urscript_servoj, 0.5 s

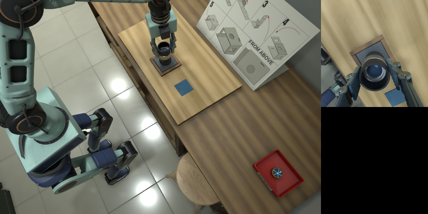R joints -2 31 -9 89 6 61 103, 562 -41 113, 0 1 -100, 93 -37 0, 54. Torso joints 269. Base. Camera 270 -472 811, 16 33 -93, 77 -63 -8
servoj([-0.0345, 0.5395, -0.1596, 1.5533, 0.1017, 1.0568, 1.7994])
rq_move(155)
set_torso([0.269])
set_base([0.000, 0.000, 0.0000])

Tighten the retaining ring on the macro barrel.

servoj([-0.2110, 0.5680, -0.4083, 1.5537, 0.2466, 1.0741, 2.7780])
rq_move(172)
set_base([0.000, 0.000, 0.0001])
